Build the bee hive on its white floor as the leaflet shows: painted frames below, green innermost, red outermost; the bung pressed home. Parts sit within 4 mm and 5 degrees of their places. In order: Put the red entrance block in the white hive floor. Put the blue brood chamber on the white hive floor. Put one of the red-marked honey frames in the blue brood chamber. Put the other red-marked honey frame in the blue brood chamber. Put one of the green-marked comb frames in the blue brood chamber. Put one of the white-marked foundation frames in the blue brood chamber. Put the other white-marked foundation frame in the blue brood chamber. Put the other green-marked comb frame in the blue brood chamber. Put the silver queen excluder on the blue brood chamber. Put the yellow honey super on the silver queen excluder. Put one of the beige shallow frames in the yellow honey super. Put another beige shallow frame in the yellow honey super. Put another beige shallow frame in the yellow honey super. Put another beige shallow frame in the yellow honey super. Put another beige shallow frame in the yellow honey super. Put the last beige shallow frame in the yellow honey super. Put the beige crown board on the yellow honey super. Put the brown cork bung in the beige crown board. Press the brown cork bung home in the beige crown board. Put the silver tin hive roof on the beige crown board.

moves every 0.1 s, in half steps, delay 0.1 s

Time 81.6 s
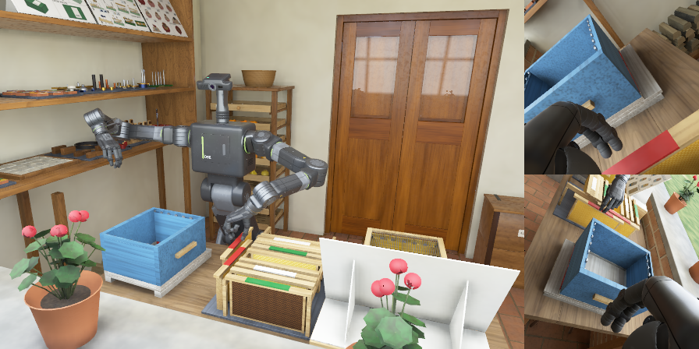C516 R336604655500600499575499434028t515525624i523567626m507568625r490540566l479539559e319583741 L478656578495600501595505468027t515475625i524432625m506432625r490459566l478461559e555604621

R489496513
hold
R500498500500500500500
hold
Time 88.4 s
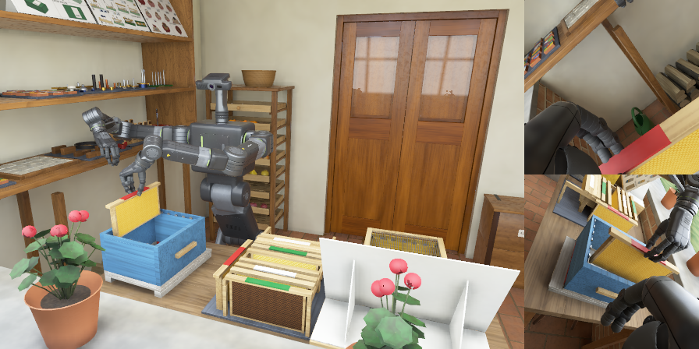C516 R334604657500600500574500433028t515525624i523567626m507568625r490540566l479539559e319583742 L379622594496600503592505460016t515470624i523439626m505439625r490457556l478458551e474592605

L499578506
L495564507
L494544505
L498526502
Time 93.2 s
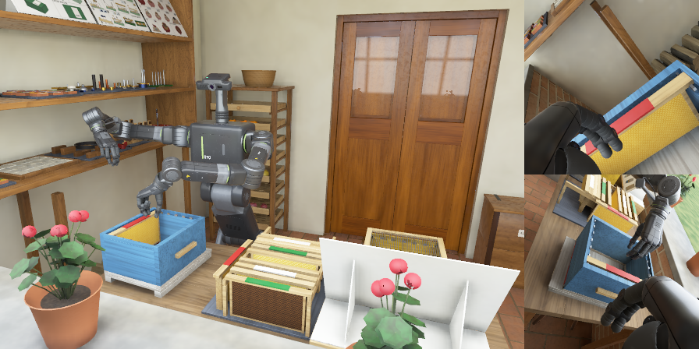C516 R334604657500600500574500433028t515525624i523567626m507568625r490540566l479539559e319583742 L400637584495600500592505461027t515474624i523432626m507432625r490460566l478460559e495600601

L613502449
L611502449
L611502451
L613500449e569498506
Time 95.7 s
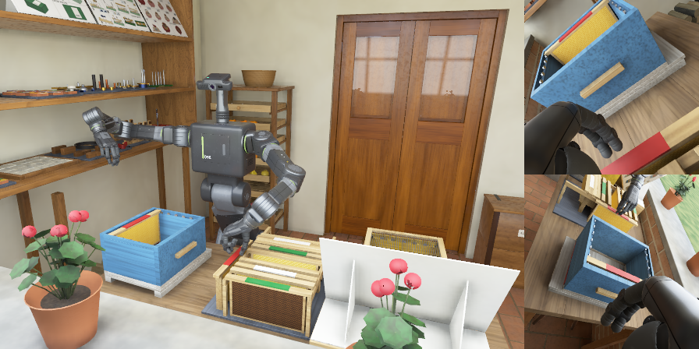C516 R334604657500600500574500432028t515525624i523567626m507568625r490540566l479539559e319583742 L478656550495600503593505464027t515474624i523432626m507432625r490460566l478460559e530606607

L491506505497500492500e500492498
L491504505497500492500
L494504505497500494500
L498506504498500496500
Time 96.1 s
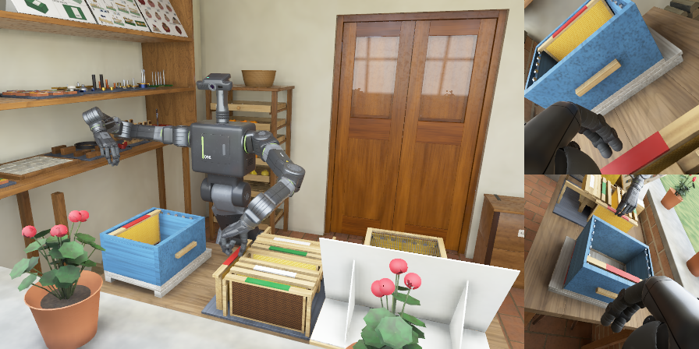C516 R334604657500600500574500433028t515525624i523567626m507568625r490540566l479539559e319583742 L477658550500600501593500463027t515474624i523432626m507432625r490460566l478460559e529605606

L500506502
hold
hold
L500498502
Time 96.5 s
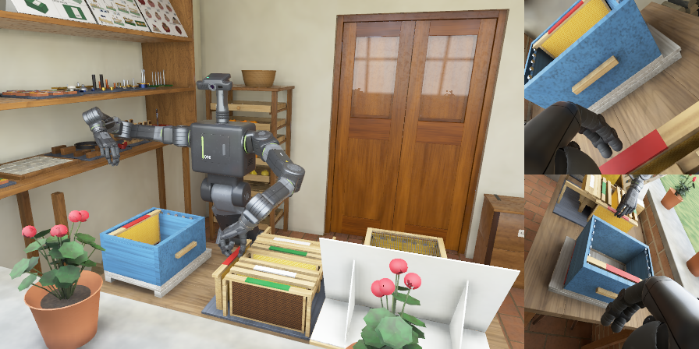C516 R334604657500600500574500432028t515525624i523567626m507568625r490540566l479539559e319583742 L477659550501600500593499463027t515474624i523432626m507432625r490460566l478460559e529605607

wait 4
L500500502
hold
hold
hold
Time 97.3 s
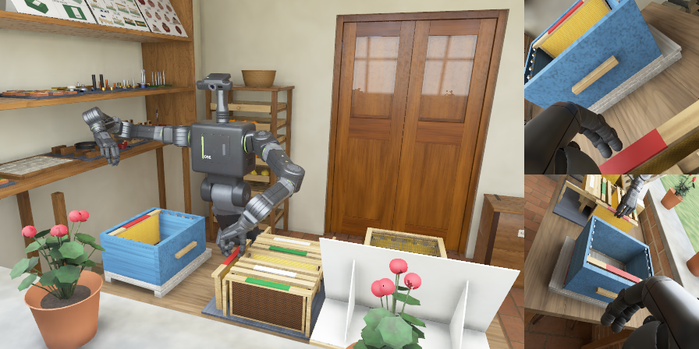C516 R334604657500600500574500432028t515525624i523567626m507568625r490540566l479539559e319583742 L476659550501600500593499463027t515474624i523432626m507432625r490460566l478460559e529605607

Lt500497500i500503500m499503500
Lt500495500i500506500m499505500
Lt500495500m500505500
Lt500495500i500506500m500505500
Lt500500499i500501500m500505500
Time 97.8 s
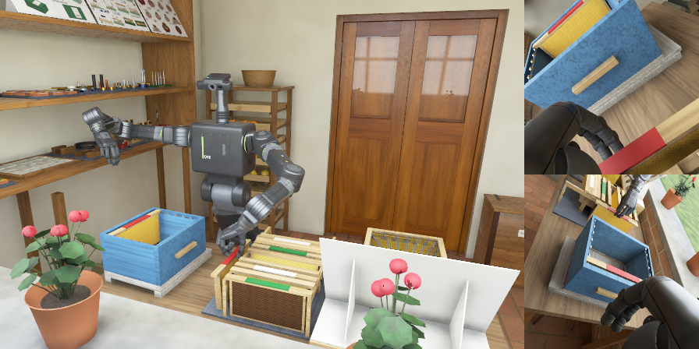C516 R334604657500600500574500432028t515525624i523567626m507568625r490540566l479539559e319583742 L476659550501600500593499463019t515472625i524437626m506437626r490460566l478460559e529605607

Lt501493498i500504499m500502499
L502498502t502481494i499508497m500506497r500500497l500500498
Lt503471489i498513495m499510494
Lt503471489i497514495m499512494r500500497l501500497
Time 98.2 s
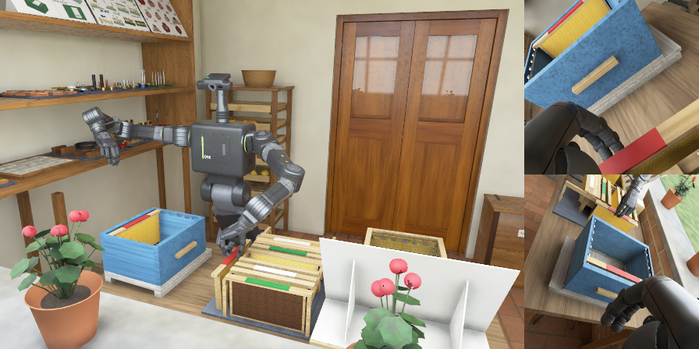C516 R334604657500600500574500432028t515525624i523567626m507568625r490540566l479539559e319583742 L476659550501600500593499463017t515470624i524438626m506438625r490460564l478460558e529605607

Lr500500497
Li498515494r500500497l501499498
Lr500500497l501499498
Lr500500497l500500498
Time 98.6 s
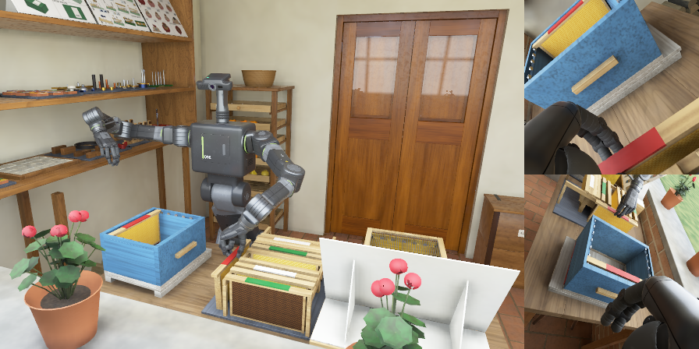C516 R334604657500600500574500432028t515525624i523567626m507568625r490540566l479539559e319583742 L476659550501600500593499463016t515470624i524439625m506438625r490460560l479460554e529605607

Li497514495l500500498
L500494502r500499497l500500498
L502490502
L502478502i498515495l500499498
L502458502
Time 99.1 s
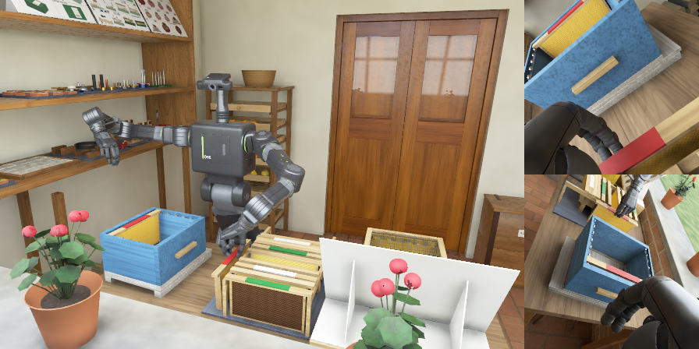C516 R334604657500600500574500433028t515525624i523567626m507568625r490540566l479539559e319583742 L477658550501600500593499463016t515470624i523438626m506438625r490459557l479459552e530605607

L500432502r500499499
L500406502
L500386502
L500376502r499499499
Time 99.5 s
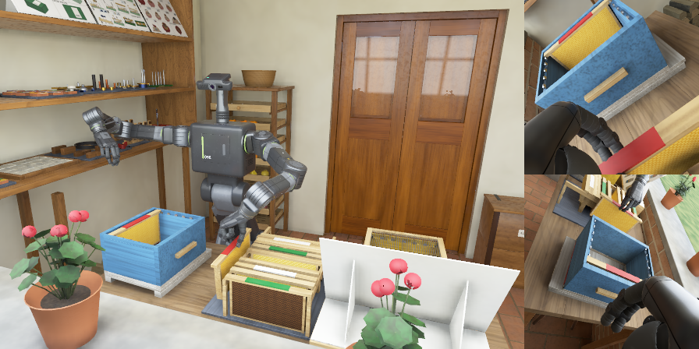C516 R334604657500600500574500432028t515525624i523567626m507568625r490540566l479539559e319583743 L476643550501600500593499463016t515470624i523439626m506438625r490458556l478459551e531599606

L500376504e497446492
L496376504e489444489
L489382509e487446491
L477390515e481452492
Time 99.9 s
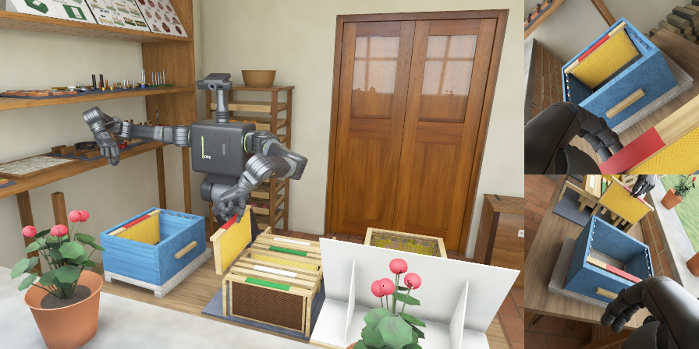C516 R334604657500600500574500433028t515525624i523567626m507568625r490540566l479539559e319583743 L476621551501600500593499463016t515470624i523439626m506438625r490458556l478459551e530589604

L458402523e477460492
L437420533500502502500e473470491
L420448543e473486491
L407466549500502502500e471494491
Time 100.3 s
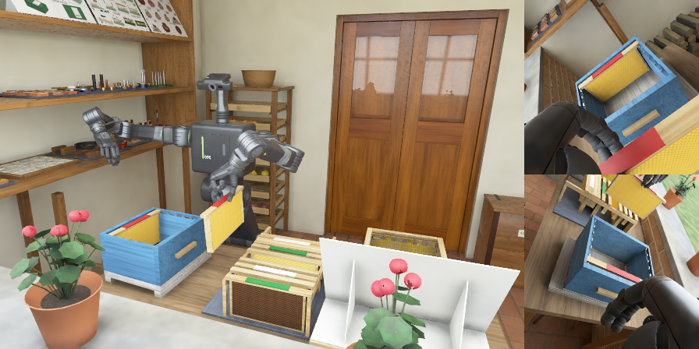C516 R334604657500600500574500432028t515525624i523567626m507568625r490540566l479539559e319583743 L465606556500600500593500463016t515470624i523439626m506438625r490458556l478459551e525584603

L401484551500502502500e465502492
L397494554502502504500e461504490
L396496556e457504491
L395494554500502504500e453502493
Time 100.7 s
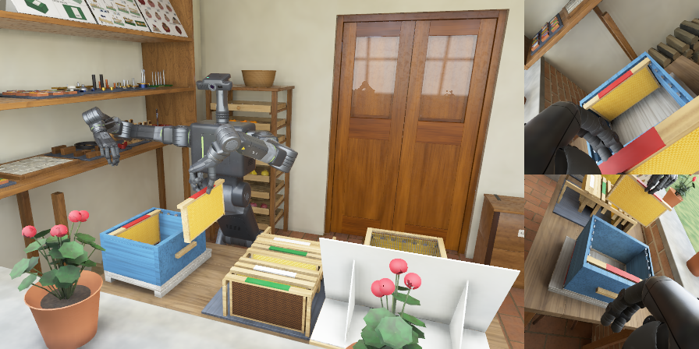C516 R333604657500600500574500432028t515525624i523567626m507568625r490540566l479539559e319583743 L445604565499600502592501462016t515470624i523439626m506438625r490458556l478459551e518584601

L397496554e447498492
L401498551500502504500
L415506546
L434518538500502502500
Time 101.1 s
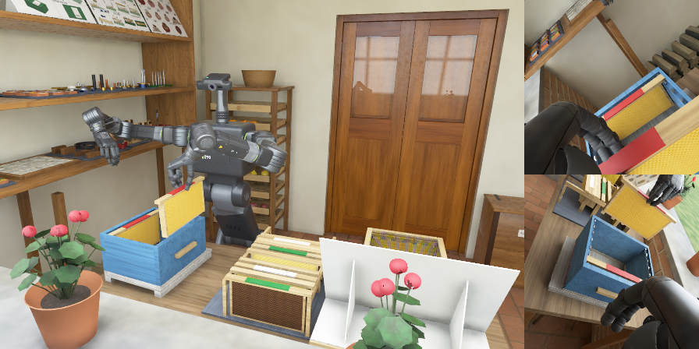C516 R333604657500600500574500433028t515525624i523567626m507568625r490540566l479539559e319583743 L425605575498600502592503460016t515470624i523439626m506438625r490458556l478459551e508584600

L458538525
L479560512
L494576505500500502500
L502586502e510546503
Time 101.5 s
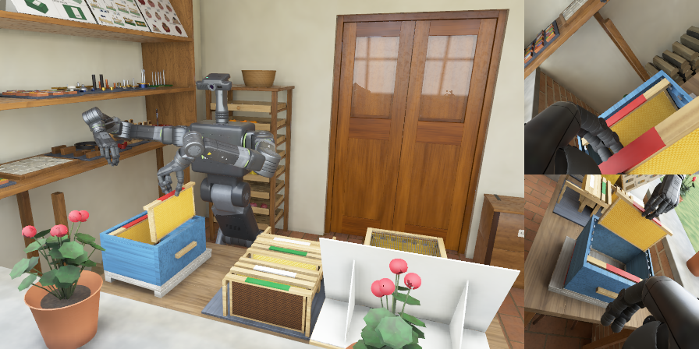C516 R333604657500600500574500432028t515525624i523567626m507568625r490540566l479539559e319583743 L419616578498600502592503460016t515470624i523439626m506438625r490458556l478459551e505591600

L506588501e515542504
L506588501e513538505
L508576499
L510562499
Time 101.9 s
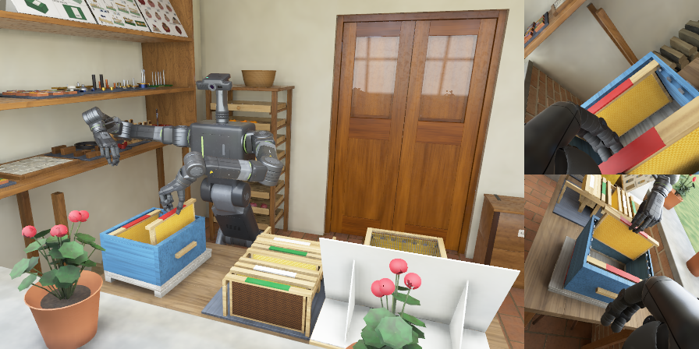C516 R333604657500600500574500433028t515525624i523567626m507568625r490540566l479539559e319583743 L419634578497600502591503460016t515470624i523439626m506438625r490458556l478459551e508599601

L510542497
L508526499
L506510499
hold
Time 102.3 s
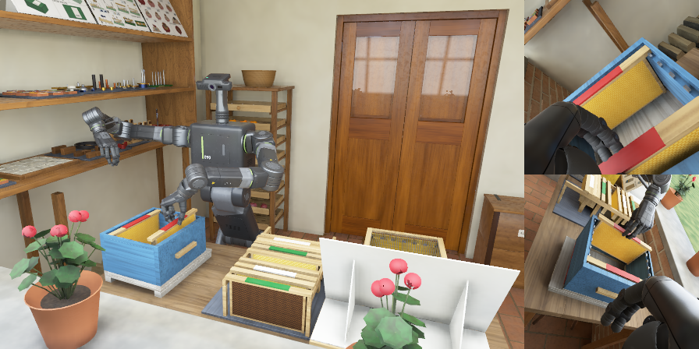C516 R333604657500600500574500432028t515525624i523567626m507568625r490540566l479539559e319583743 L420641577497600502592503460016t515470624i523439626m506438625r490458556l478459551e509602601

hold
hold
L502498502498500502500
L504500502496500502500
L504506504496500504500
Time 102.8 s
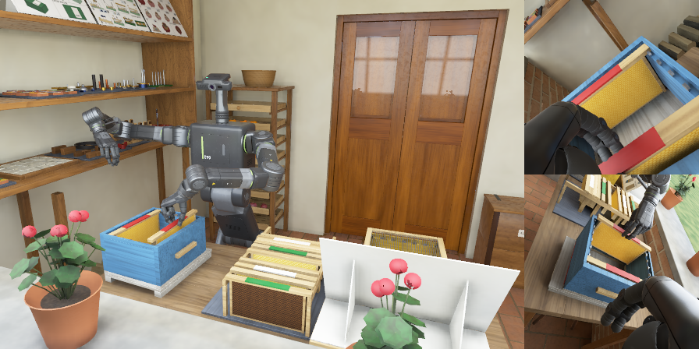C516 R333604657500600500574500432028t515525624i523567626m507568625r490540566l479539559e319583743 L420641577497600501592504460016t515470624i523439626m506438625r490458556l478459551e510603602

L504506504494498505500
L504506504496498504500
L504504502496500504500
L504502502498500502500
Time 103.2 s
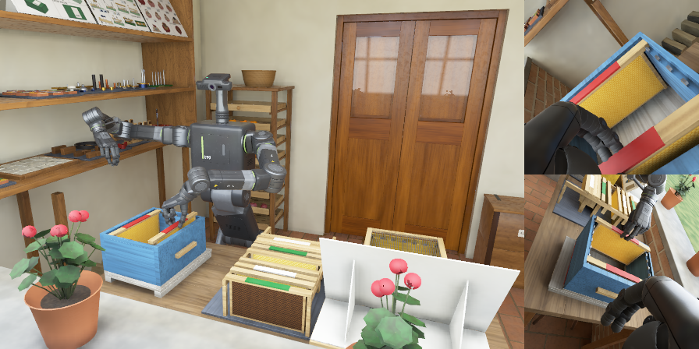C516 R333604657500600500574500433028t515525624i523567626m507568625r490540566l479539559e319583743 L421643577494600499592505460016t515470624i523439626m506438625r490458556l478459551e512604602

L502498502
hold
hold
L502498502t502486496i499508498m500506498
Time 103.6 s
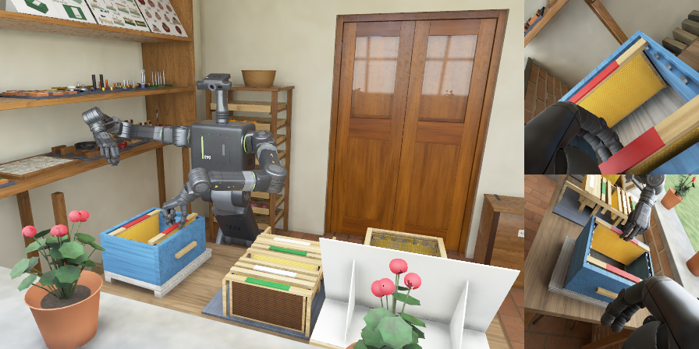C516 R333604657500600500574500432028t515525624i523567626m507568625r490540566l479539559e319583743 L420644578494600498592505461016t515470624i523439626m506438625r490458556l478459551e512605602

Lt500499500i500501500m500501500
Lt500501500i500499500m500499500
L504494500t500502500i500499500m500499500
L504494500t500504500i500494500m500495500r500501502l500501502
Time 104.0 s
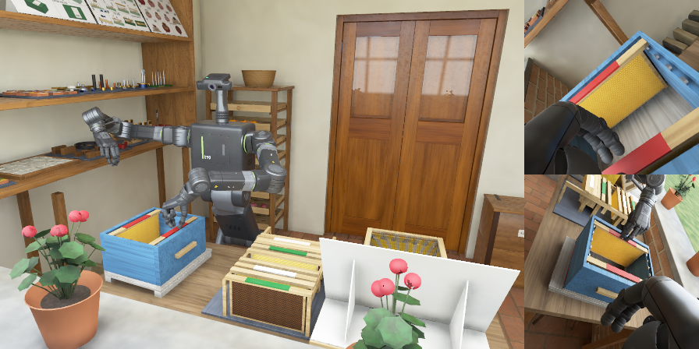C516 R333604657500600500574500432028t515525624i523567626m507568625r490540566l479539559e319583742 L420644578494600498592505461018t515470624i524438626m506437625r490458556l478459551e512605602

L504492502t500504500m500495500r500501504l500501503
L502486502
L502478502r500501506l501501505
L502464502
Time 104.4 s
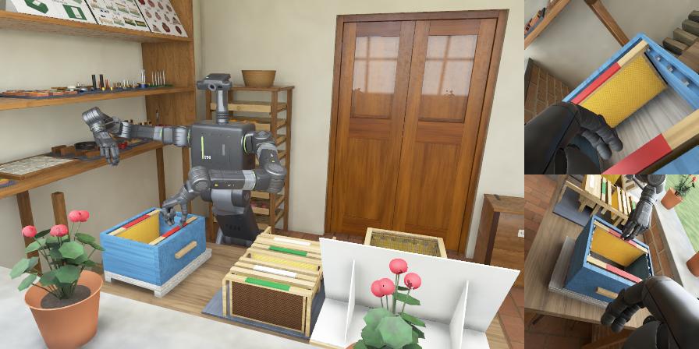C516 R333604657500600500574500432028t515525624i523567626m507568625r490540566l479539559e319583742 L420641577494600498592505461026t515474624i524432626m506433625r490459561l478460555e512604602

L504458502r500501505l500500503
L504466502r500500502l500500502
Lr500500502
hold
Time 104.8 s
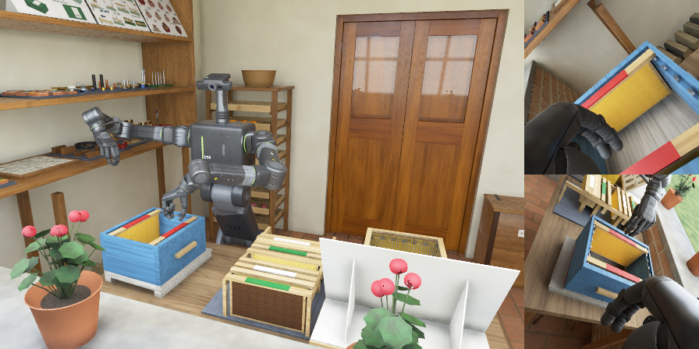C516 R333604657500600500574500432028t515525624i523567626m507568625r490540566l479539559e319583742 L420636578494600498592505461027t515474624i524432626m506432625r490460565l478460559e512601601

Ll501500501
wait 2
L511498493500496500500
L524498481500488500500
L544500463500478500500e537494504
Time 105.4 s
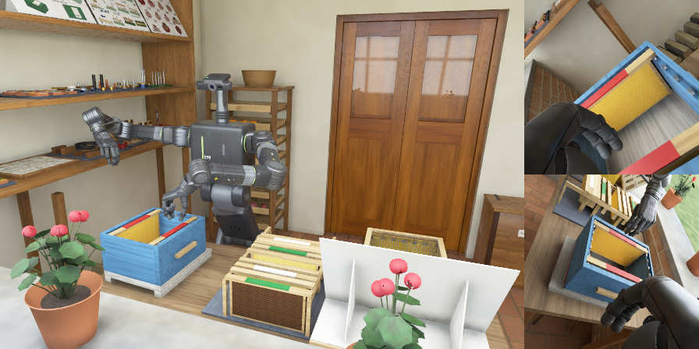C516 R333604657500600500574500432028t515525624i523567626m507568625r490540566l479539559e319583742 L422636576494600498593505463027t515474624i524432626m506432625r490460566l479460559e513601602

L561504449502468502500e553494508
L572504440502462502500
L577506435500458500500
L577504433500460500500
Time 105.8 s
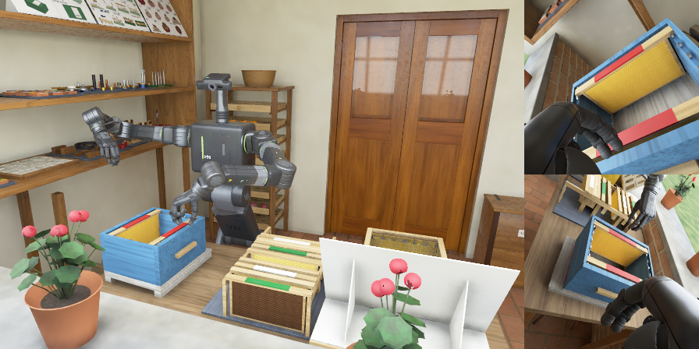C516 R334604657500600500574500433028t515525624i523567626m507568625r490540566l479539559e319583742 L435637565494600498599506486027t515474624i524432626m506432625r490460566l479460559e523600604

L575504433500460500500
L577504433500458502500
L575506435500458500500
L577510433500458500500e538492514
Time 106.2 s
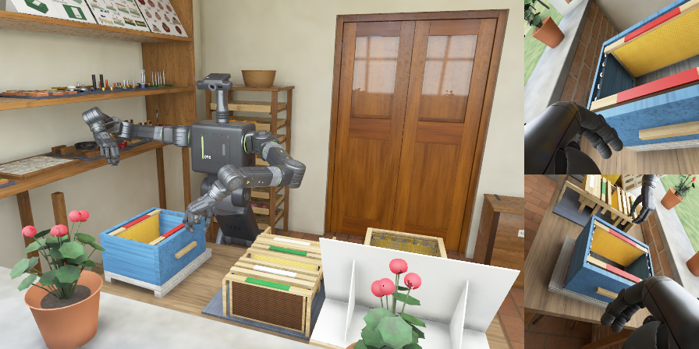C516 R333604657500600500574500432028t515525624i523567626m507568625r490540566l479539559e319583742 L449638552494600497599506514027t515474624i524432626m506432625r490460566l479460559e532600606

L577512433500458500500
L577512433500458500500
L577512435502460500500
L575512435500460500500
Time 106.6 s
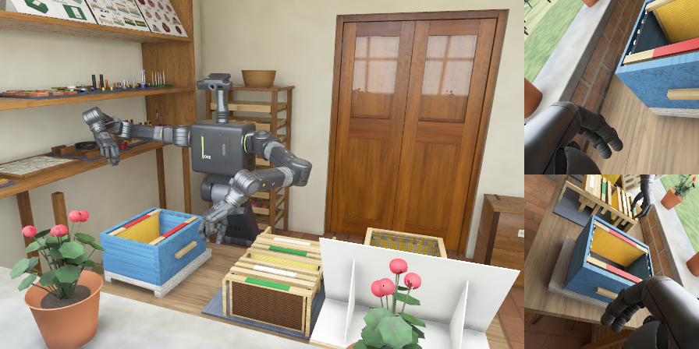C516 R334604657500600500574500433028t515525624i523567626m507568625r490540566l479539559e319583742 L464641539496600496591506540027t515474624i524432626m506432625r490460566l479460559e537600608

L575512435500460500500
L575514433500458500500
L577512431500458500500
L575512433500458500500e496492496
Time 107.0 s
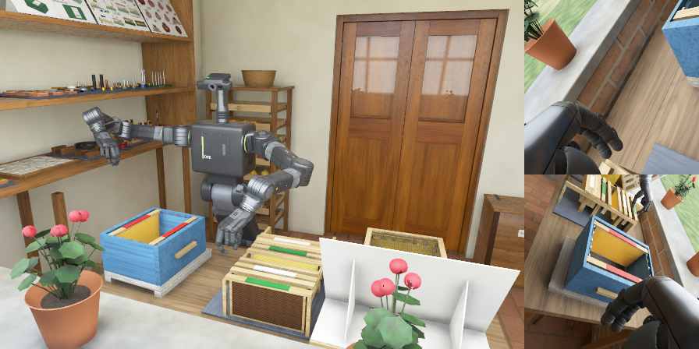C516 R334604657500600500574500432028t515525624i523567626m507568625r490540566l479539559e319583742 L478644526496600496577505564027t515474624i524432626m506432625r490460566l479460559e538600609

L575512433500458500500e492492497
L573512436500458500500e483494490
L575514435500458500500e474498487
L575512433500460500500e460496482
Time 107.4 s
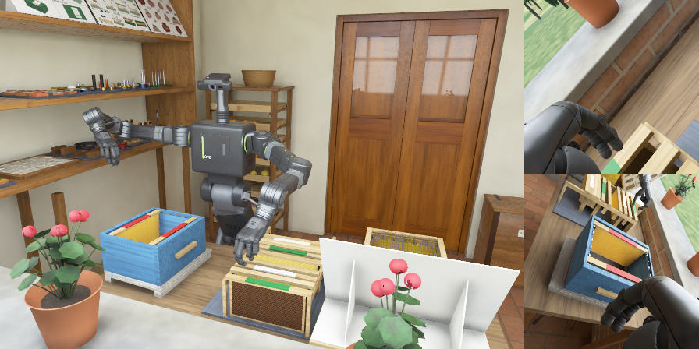C516 R334604657500600500574500432028t515525624i523567626m507568625r490540566l479539559e319583742 L492647513497600496556505582027t515474624i524432626m506432625r490460566l479460559e535599607

L573514436500460500500
L559522447500468500500
L544530461498474500500
L522528481
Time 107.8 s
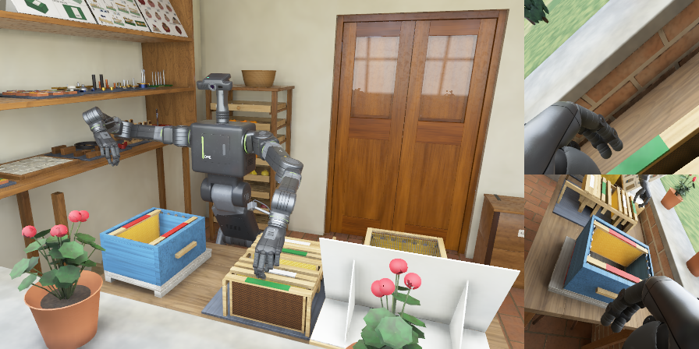C516 R334604657500600500574500433028t515525624i523567626m507568625r490540566l479539559e319583742 L504651503497600496537505593027t515474624i524432626m506432625r490460566l479460559e524599603

L509522493500494498500
L504512500
L500504502
hold
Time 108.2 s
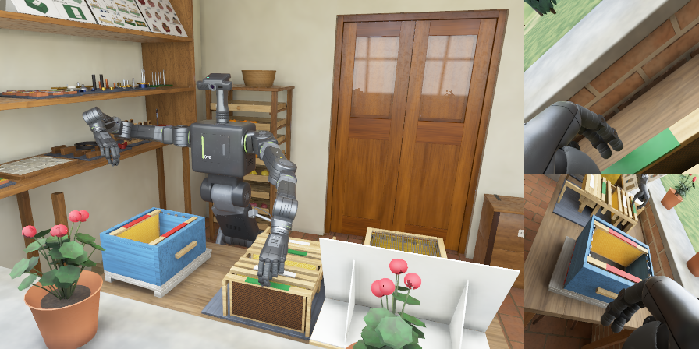C516 R334604657500600500574500433028t515525624i523567626m507568625r490540566l479539559e319583743 L506655502498600496534504594027t515474624i524432626m506432625r490460566l479460559e521599603

hold
hold
L500500504498500500500
L501502506
L503508506
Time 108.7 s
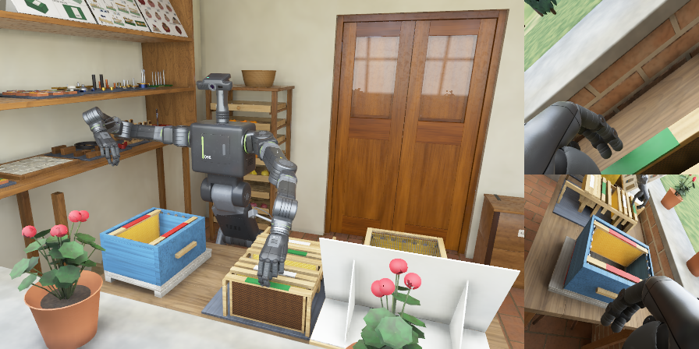C516 R334604657500600500574500432028t515525624i523567626m507568625r490540566l479539559e319583743 L505655502498600495534505594027t515474624i524432626m506432625r490460566l479460559e523600603

L502512504
L500514502
L500512500
hold
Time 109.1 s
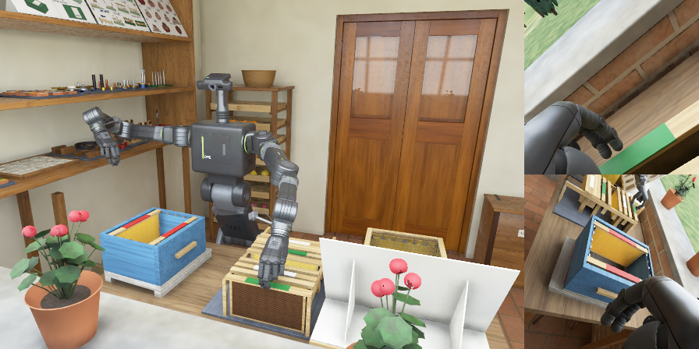C516 R334604657500600500574500432028t515525624i523567626m507568625r490540566l479539559e319583742 L506657502498600495534505594027t515474624i524432626m506432625r490460566l479460559e522601603

L500500502
hold
hold
L502498502
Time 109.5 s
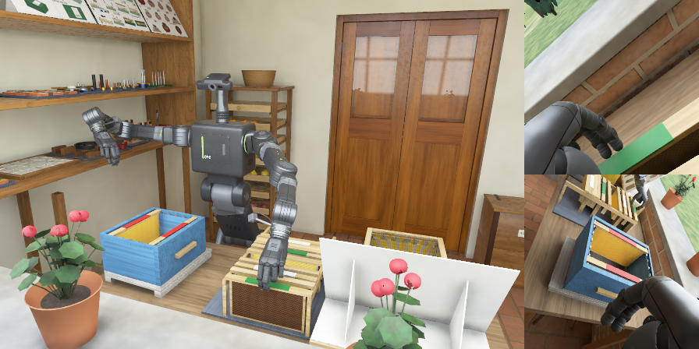C516 R334604657500600500574500433028t515525624i523567626m507568625r490540566l479539559e319583743 L505658502498600495534505594027t515474624i524432626m506432625r490460566l479460559e522601603

hold
hold
Lt500496500i500507499m500505500
hold
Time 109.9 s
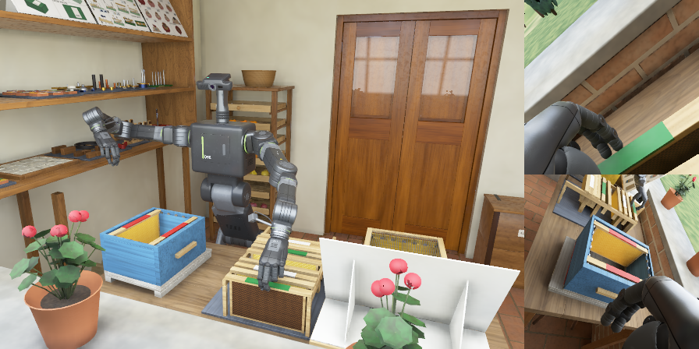C516 R334604657500600500574500432028t515525624i523567626m507568625r490540566l479539559e319583743 L505658502498600495534505594027t515474624i524432626m506433625r490460566l479460559e521601603

Lt500496500i500507499m500505500
Lt500501500i499500500m500505500
Li500499500m500505500
Lt501494499i500503499m500502499
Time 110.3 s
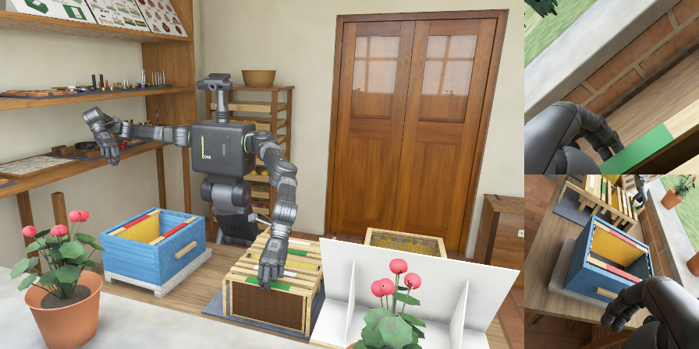C516 R334604657500600500574500432028t515525624i523567626m507568625r490540566l479539559e319583743 L505658502498600495534505594020t514473624i523437625m506438626r490460566l479460559e521601603

Lt502481495i499509498m500505497r500500497l500500498
Lt503471490i498513495m500510494
Lt503472489i498513495m499512494r500500497l501500497
Lt503472490i498515495m499513494r500500497
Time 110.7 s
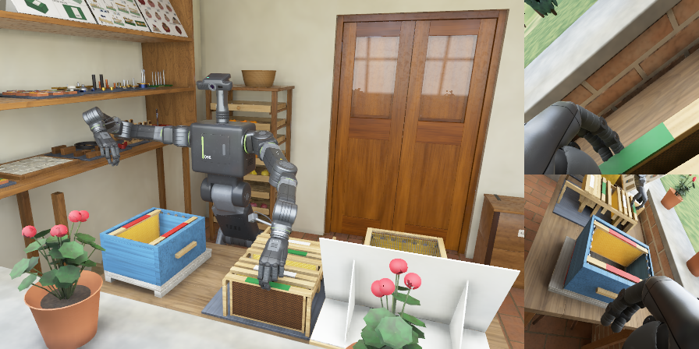C516 R334604657500600500574500432028t515525624i523567626m507568625r490540566l479539559e319583743 L505658502498600495534505594016t515470624i524439625m507439625r490460564l479460558e521601603

Ll501499498
Lr500500497l500500498
Ll500500498
Lr500499497l500500498
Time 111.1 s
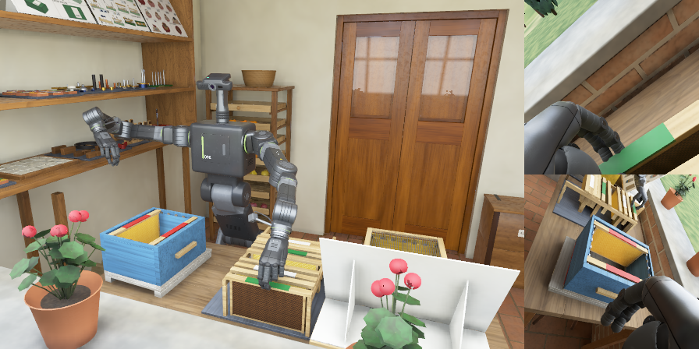C516 R334604657500600500574500433028t515525624i523567626m507568625r490540566l479539559e319583743 L505658502498600495534505594016t515470624i524439625m506439625r490460561l479460555e521601603

L500494502
L500488502r500499497l500499498
L502468502
L502446502
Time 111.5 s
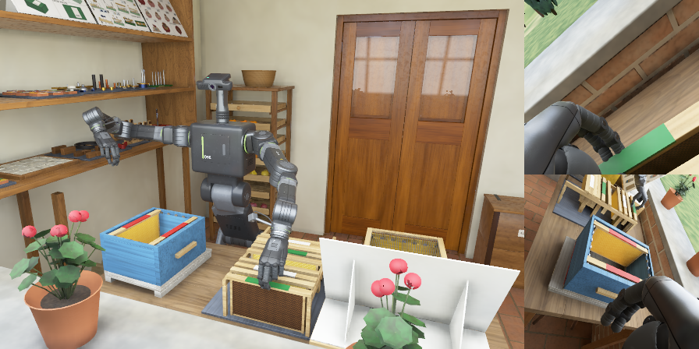C516 R334604657500600500574500432028t515525624i523567626m507568625r490540566l479539559e319583743 L505657502498600495534505594016t515470624i524439625m506439625r490459557l478459552e522601603

L502420504r500499499l500499499
L500400504
L500386504
L498380504r499499499
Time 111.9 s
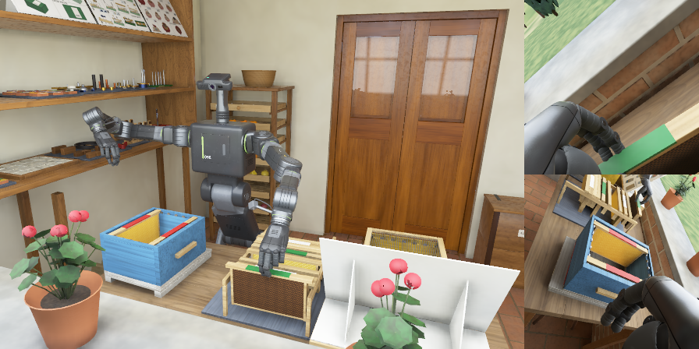C516 R334604657500600500574500433028t515525624i523567626m507568625r490540566l479539559e319583743 L506642502498600495534505594016t515470624i524439625m506439625r490458556l478458551e527594604

L495384507500502500500e506440501
L487390511500506500500e504444500
Re500500500 L473410527500514500500
L454428541500520500500
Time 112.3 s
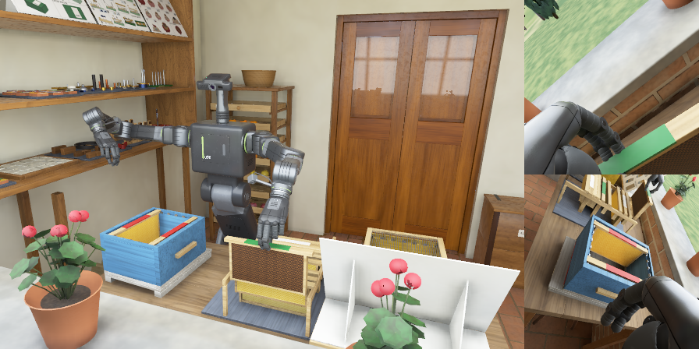C516 R334604657500600500574500432028t515525624i523567626m507568625r490540566l479539559e319584742 L504621503498600495536506593016t515470624i524439625m506439625r490457556l478458551e529584604

L432448556500530502500
L417466566500536502500
L411474572500538500500
L410474574500540500500
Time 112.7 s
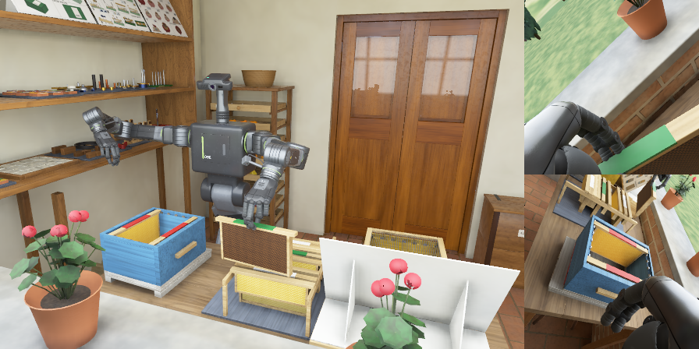C516 R334604657500600500574500433028t515525624i523567626m507568625r490540566l479539559e319583743 L490612514497600495554506584016t515470624i524439625m506439625r490457556l478458551e534583606

L407474573500540500500
L407476573500540500500
L408474575500540500500
L408476575502540500500
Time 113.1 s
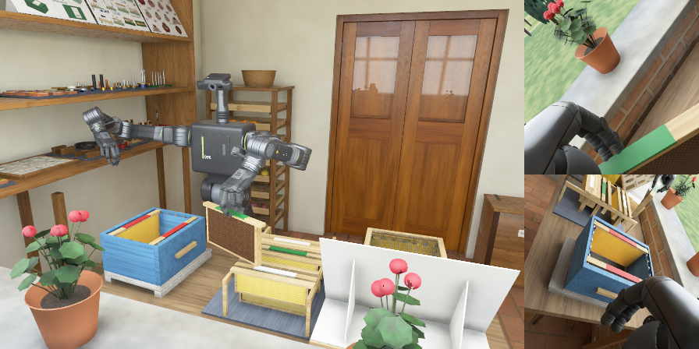C516 R334604657500600500574500432028t515525624i523567626m507568625r490540566l479539559e319583742 L473608527496600495574506567016t514470624i524439625m506439625r489457556l478458551e534584606

L408480575502540502500
L408484575500540502500t505472489i497515494r500499500e472500487
L408490575500540500500e469500489
L408492575500540500500e462498488
